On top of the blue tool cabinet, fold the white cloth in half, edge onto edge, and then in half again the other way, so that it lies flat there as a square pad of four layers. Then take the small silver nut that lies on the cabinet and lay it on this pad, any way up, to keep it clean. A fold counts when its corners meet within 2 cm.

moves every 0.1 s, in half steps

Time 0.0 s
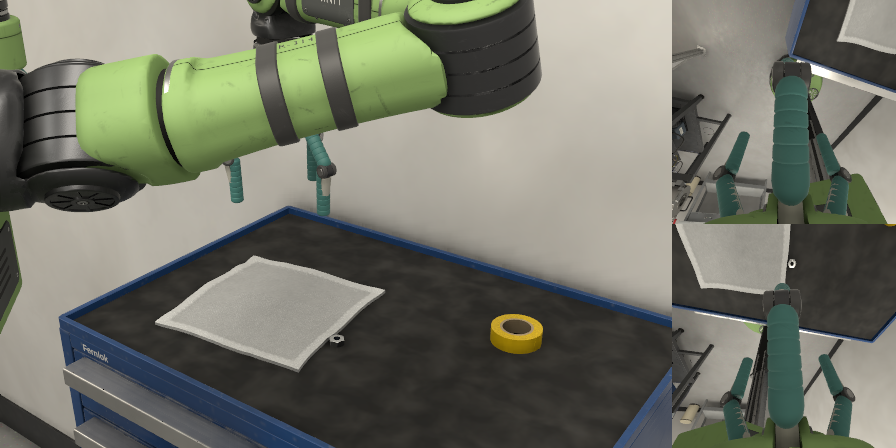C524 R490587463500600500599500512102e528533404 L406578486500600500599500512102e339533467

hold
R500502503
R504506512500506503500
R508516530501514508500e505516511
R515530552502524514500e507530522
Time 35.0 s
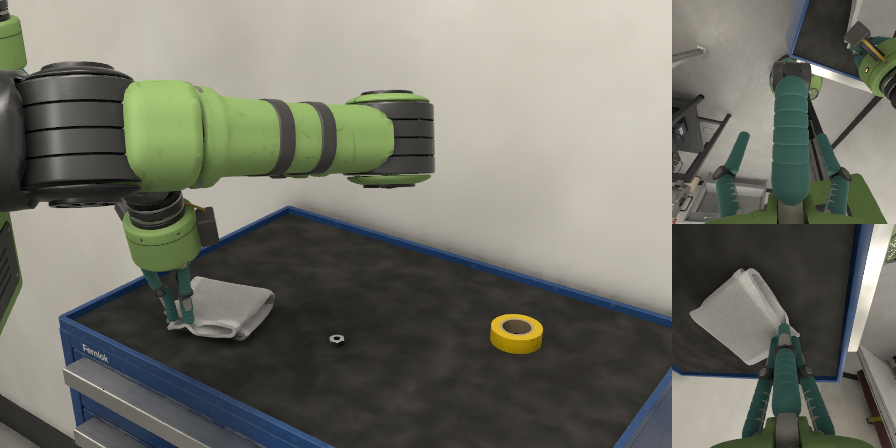C524 R453632482507598519469520407012e515566449 L406578486500600500599500512102e339533467

R500518500
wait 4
R500502500
hold
hold
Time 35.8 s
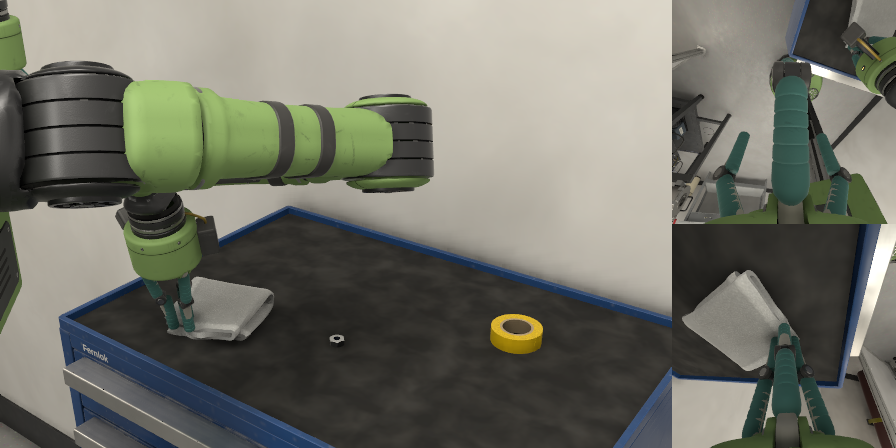C524 R453634482507598519469520407012e515567448 L406578486500600500599500512102e339533467

R500488500e500490503
R500474500500500500503e506480502
R502456497499500502500e510474497
R505444493493500503509
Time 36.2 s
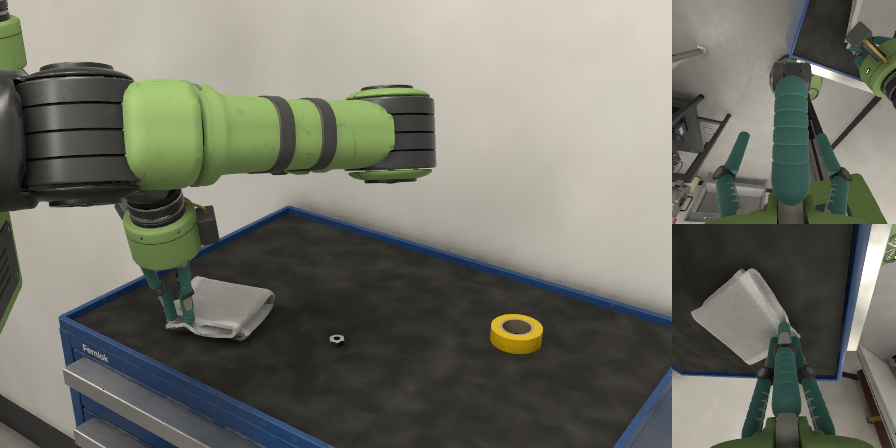C524 R454629482506598519468520407018e515565449 L406578486500600500599500512102e339533467

R510444482484500506500
R514452470473500508506
R516468467471500509500
R514482470474500509500
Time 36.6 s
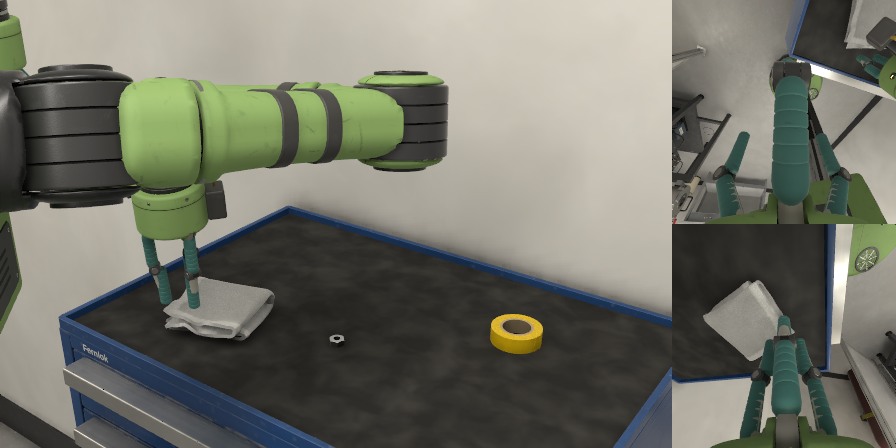C524 R456622477502600506468506405030e518560446 L406578486500600500599500512102e339533467

R508492481483500507500
R504498491490500503500
hold
R500500500
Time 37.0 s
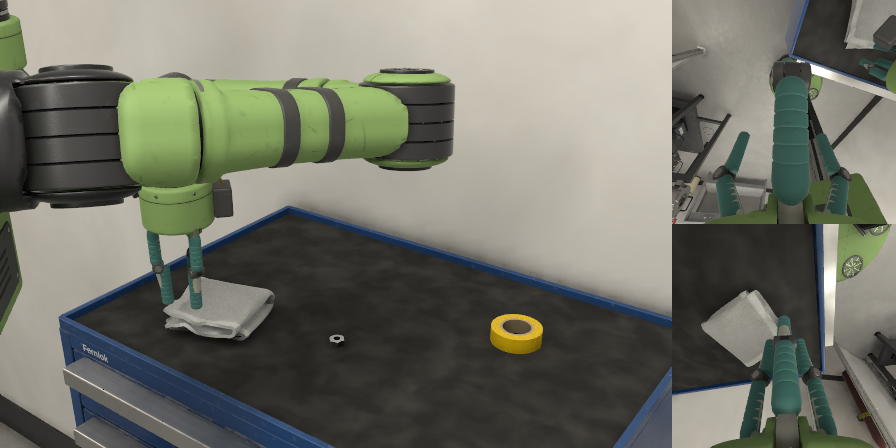C524 R457621475500600500468500405030e519559444 L406578486500600500599500512102e339533467

hold
hold
R507488500
R517478500
R547476499
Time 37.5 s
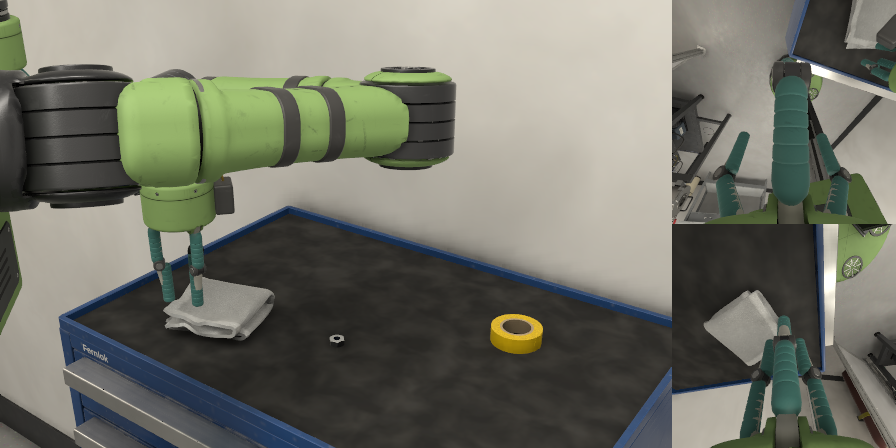C524 R457620475500600500468500405030e520558444 L406578486500600500599500512102e339533467

R577486498500500500503
R609498498
R627508497
R637516496
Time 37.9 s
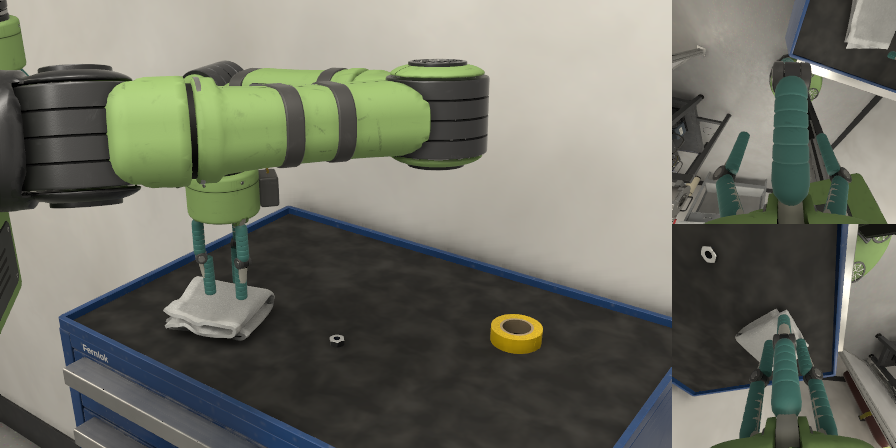C524 R473618475500600500468500405033e526554430 L406578486500600500599500512102e339533467

R637522496
R626526498
R610530499
R582532499
